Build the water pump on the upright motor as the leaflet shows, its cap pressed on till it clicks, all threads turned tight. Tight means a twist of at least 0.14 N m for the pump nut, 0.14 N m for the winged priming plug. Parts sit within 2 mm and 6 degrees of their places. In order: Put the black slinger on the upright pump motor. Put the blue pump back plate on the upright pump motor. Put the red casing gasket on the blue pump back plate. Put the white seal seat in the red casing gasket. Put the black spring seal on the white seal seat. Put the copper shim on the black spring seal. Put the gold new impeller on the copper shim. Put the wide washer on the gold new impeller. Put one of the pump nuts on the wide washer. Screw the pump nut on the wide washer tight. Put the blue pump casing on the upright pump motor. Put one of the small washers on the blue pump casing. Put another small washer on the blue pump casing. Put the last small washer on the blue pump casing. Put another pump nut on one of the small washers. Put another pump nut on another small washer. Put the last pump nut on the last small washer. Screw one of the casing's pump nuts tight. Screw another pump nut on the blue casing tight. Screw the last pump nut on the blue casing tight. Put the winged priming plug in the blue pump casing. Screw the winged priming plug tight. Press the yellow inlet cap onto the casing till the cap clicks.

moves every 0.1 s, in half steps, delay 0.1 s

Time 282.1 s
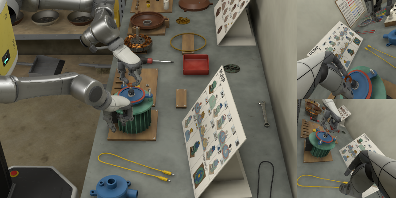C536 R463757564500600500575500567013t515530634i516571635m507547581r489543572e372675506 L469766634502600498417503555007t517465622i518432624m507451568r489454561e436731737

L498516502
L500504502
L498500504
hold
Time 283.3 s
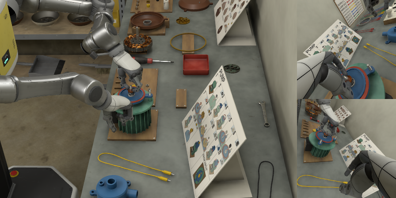C536 R463757564500600500575500567013t515530634i516571635m507547581r489543572e372675506 L469772634502600498417503555007t517466622i518433624m507451568r489454561e434735737

hold
Lt500501500i500498500
Lt500502500i500498500
Lt499505500i499496500m500501505r500501504
Lt499507500i499494500m500500506r500501506
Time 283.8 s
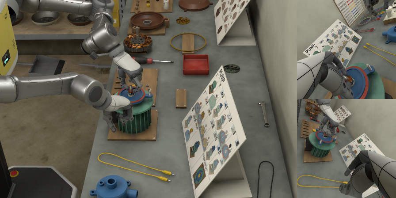C536 R463757564500600500575500567013t515530634i516571635m507547581r489543572e372675506 L469772634503600498417503555010t517467622i518431624m507451568r489454561e434735737

Lm500500506r500501506
Lm500500506r500501506
Lt500501500m500501505
Lm500501504r500501503
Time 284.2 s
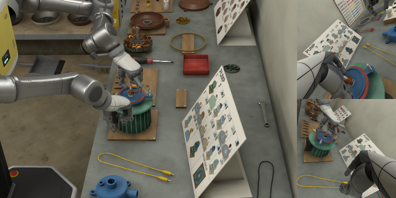C536 R463757564500600500575500567013t515530634i516571635m507547581r489543572e372675506 L469772634503600498417503555018t516473622i517425624m507452577r489456569e434735737

hold
Lm500500501
Lr500500501
L498494502
L498482502
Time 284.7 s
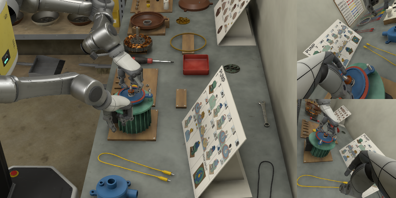C536 R463757564500600500575500567013t515530634i516571635m507547581r489543572e372675506 L470771634503600498417503555018t516473622i517425624m507453580r489457571e434735737

L498466502
L498448506
L500440518e510454508
L511454548
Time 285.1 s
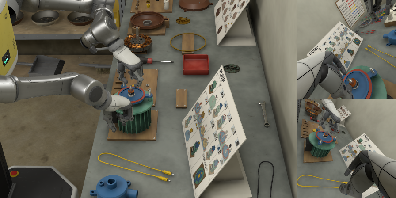C536 R463757564500600500575500567013t515530634i516571635m507547581r489543572e372675506 L470762635503600498417503555018t516473622i517425624m507453580r489457572e436729738

L521478578500502502500
L526492600
L528496606500504500500
L530494606
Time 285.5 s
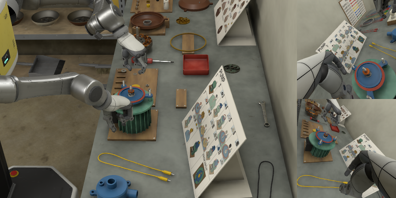C536 R463757564500600500575500567013t515530634i516571635m507547581r489543572e373675506 L475759654502600498418503557018t516473622i517425624m507453580r489457572e430725755

L530496606
L528498606500502502500
L528500606500504502500e453472569
L530500606500504500500
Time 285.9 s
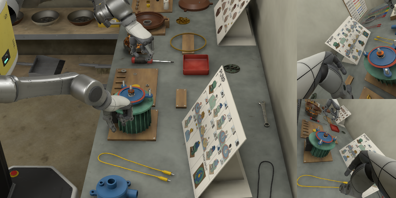C536 R463757564500600500575500567013t515530634i516571635m507547581r489543572e372675505 L481759676502600498419502559018t516473622i517425624m507453580r489457572e420721771

L530498606500504500500
L530498606
L530500606500502500500
L528500606500502500500
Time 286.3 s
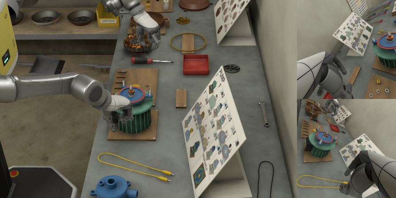C536 R463757564500600500575500567013t515530634i516571635m507547581r489543572e373675506 L488759698502600498421503561018t516473622i517425624m507453580r489457572e410715782

L528500604502504500500
L530498604
L530498604500502500500
L528500604500502500500
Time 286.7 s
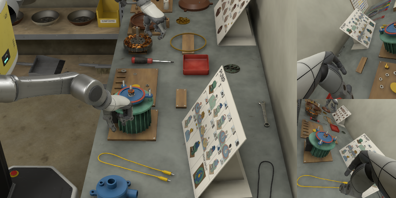C536 R463757564500600500575500567013t515530634i516571635m507547581r489543572e373675506 L495760720501600498422502563018t516473622i517425624m507453580r489457572e403711788

L528500604500504500500e486486510
L528500602e492484506
L526500596502502500500e496496502
L519498574502502500500e502504498
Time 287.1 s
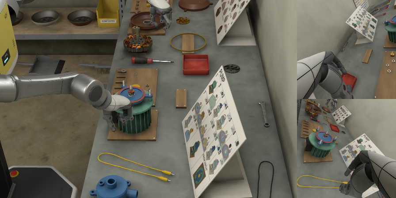C536 R463757564500600500575500567013t515530634i516571635m507547581r489543572e373675506 L501760743501600498424502564018t516473622i517425624m507453580r489457572e400708790

L511498546e506504496
L504498522e506500496
hold
hold
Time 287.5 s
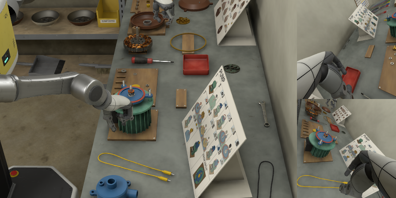C536 R463757564500600500575500567013t515530634i516571635m507547581r489543572e373675506 L503760748501600498424502565018t516473622i517425624m507453580r489457572e400708790

hold
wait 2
L498498498
hold
L498498498
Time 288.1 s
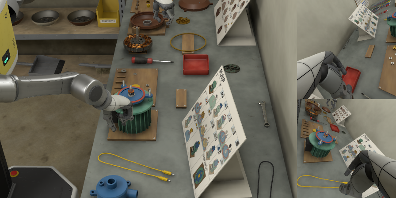C536 R463757564500600500575500567013t515530634i516571635m507547581r489543572e373675506 L503760747501600499424502565018t516473622i517425624m507453580r489457572e400708790

hold
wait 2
B501505500
B502513500
B503524499
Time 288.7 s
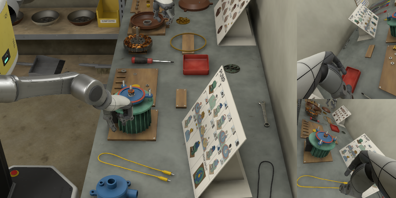C536 R463757566500600500575499567013t515530634i516571635m507547581r489543572e373675508 L503760750501600499424502565018t516473622i517425624m507453580r489457572e400708792

B504533499
B505542499
B507549499
B508556499
